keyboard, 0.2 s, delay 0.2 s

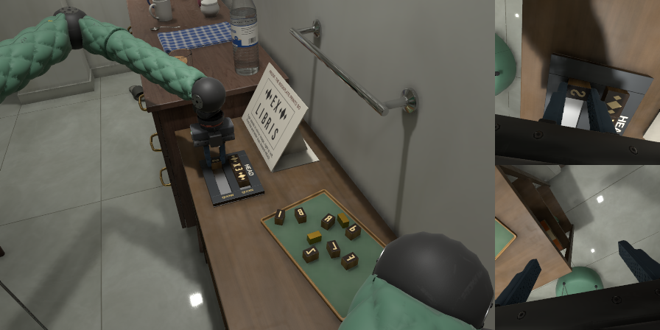R 128 492 177, 0 100 0, 0 0 -100, 110. L -137 678 850, -3 100 -1, 96 3 29, 29. Camera 711, -4 64 77, 100 7 0

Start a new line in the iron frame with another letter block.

L> a1 f1 z14
